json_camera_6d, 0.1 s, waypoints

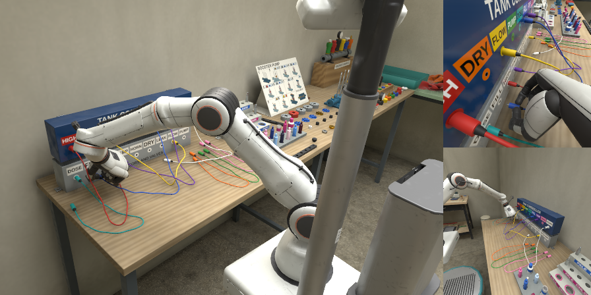R -448 115 1250, -55 62 56, 65 -10 75, 0, tips 24 52 154, 26 80 156, 9 64 88, -14 61 79, -31 60 72. Base. Camera 746, 6 -88 -46
{"arm": {"position": [-0.448, 0.115, 1.250], "rotation": [-0.523, -0.776, 0.352, 0.652, -0.098, 0.752], "gripper": 0.000, "thumb": [0.024, 0.052, 0.154], "index": [0.026, 0.080, 0.156], "middle": [0.009, 0.064, 0.088], "ring": [-0.014, 0.061, 0.079], "little": [-0.031, 0.060, 0.072]}, "base": [0.000, 0.000, 0.000]}

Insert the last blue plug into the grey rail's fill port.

{"arm": {"position": [-0.447, 0.115, 1.251], "rotation": [-0.516, -0.781, 0.352, 0.659, -0.100, 0.745], "gripper": 0.000, "thumb": [0.025, 0.057, 0.152], "index": [0.027, 0.075, 0.154], "middle": [0.009, 0.065, 0.088], "ring": [-0.014, 0.061, 0.079], "little": [-0.030, 0.059, 0.073]}, "base": [0.000, 0.000, 0.000]}
